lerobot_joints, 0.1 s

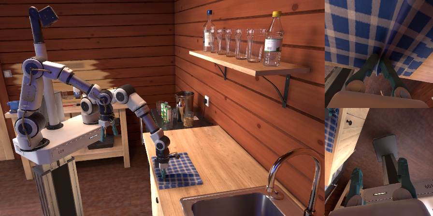R joints -39 9 0 116 0 55 39, 337 42 1189, 0 0 -100, 0 -100 0, 72. L joints 3 63 -4 83 6 34 34, 519 227 927, -1 0 -100, 69 -72 0, 2. Torso joints 822. Camera 1156 -662 1678, -55 77 -32, 82 57 -3
{"right_j1.pos": -38.8, "right_j2.pos": 8.8, "right_j3.pos": -0.1, "right_j4.pos": 116.0, "right_j5.pos": -0.1, "right_j6.pos": 55.1, "right_j7.pos": 38.7, "right_grip.pos": 100, "left_j1.pos": 3.3, "left_j2.pos": 63.5, "left_j3.pos": -3.7, "left_j4.pos": 82.6, "left_j5.pos": 5.8, "left_j6.pos": 34.4, "left_j7.pos": 34.2, "left_grip.pos": 3, "t1.pos": 821.6}

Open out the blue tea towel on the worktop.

{"right_j1.pos": -38.9, "right_j2.pos": 8.7, "right_j3.pos": -0.1, "right_j4.pos": 116.1, "right_j5.pos": -0.1, "right_j6.pos": 55.1, "right_j7.pos": 38.8, "right_grip.pos": 100, "left_j1.pos": 4.4, "left_j2.pos": 60.2, "left_j3.pos": -3.7, "left_j4.pos": 85.9, "left_j5.pos": 5.6, "left_j6.pos": 34.2, "left_j7.pos": 33.1, "left_grip.pos": 6, "t1.pos": 821.6}
